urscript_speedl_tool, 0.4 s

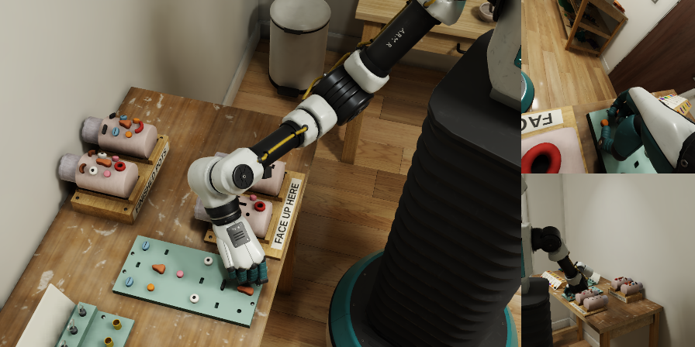R -12 1086 612, 3 100 -6, 50 -6 -86, 9, tips 18 30 106, 18 64 108, 6 43 74, -10 41 66, -21 39 59. Base. Camera 1107, 1 78 62, 100 -1 0

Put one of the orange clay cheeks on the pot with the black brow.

speedl(in_tool([-0.001, -0.001, 0.027, 0.00, 0.00, 0.00]), a=5)
rq_move(231)
set_thumb([0.000, 0.000, 0.000])
set_index([0.000, 0.000, 0.000])
set_middle([0.000, 0.000, 0.000])
set_ring([0.000, 0.000, 0.000])
set_little([0.000, 0.000, 0.000])
set_base([0.000, 0.000, 0.000])
